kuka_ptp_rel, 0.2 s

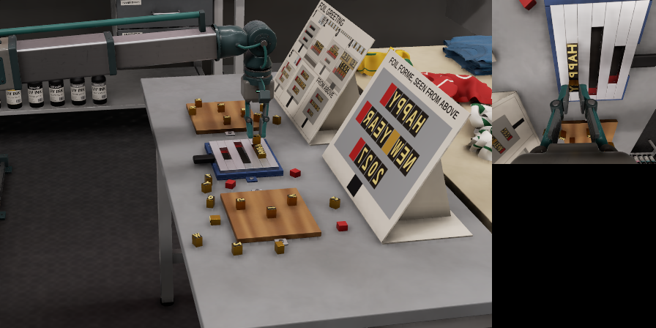R joints -2 93 183 210 0 -93 -87, 900 32 61, 0 0 -100, -100 2 0, 17. Torso joints 561. Base. Camera 482 -1742 808, 20 89 -42, 98 -21 2

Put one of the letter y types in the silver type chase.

PTP_REL {A1 0.02, A2 -0.19, A3 0.2, A4 0.2, A5 0.00, A6 0.18, A7 -0.02}
GRIP(7.2)
